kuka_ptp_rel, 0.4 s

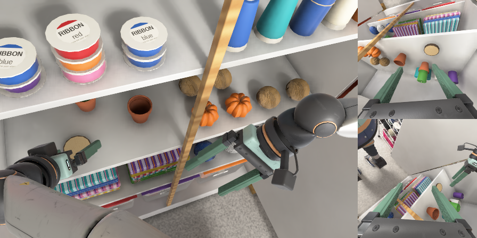R joints 133 24 -115 101 -33 46 -85, 400 53 1071, 3 61 -79, 63 60 49, 80. L joints 140 -11 142 97 83 59 105, 558 284 1019, 55 -33 -77, 17 94 -29, 80. Torso joints 283. Camera 284 214 1578, 44 -26 -86, -35 -93 11

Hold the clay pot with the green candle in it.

R: PTP_REL {A1 -9.50, A2 1.27, A3 -4.79, A4 6.26, A5 1.82, A6 -28.43, A7 10.18}
L: PTP_REL {A1 -10.31, A2 -0.85, A3 -1.71, A4 -3.30, A5 16.49, A6 -0.25, A7 -12.95}
SET_torso({t1 1.3})
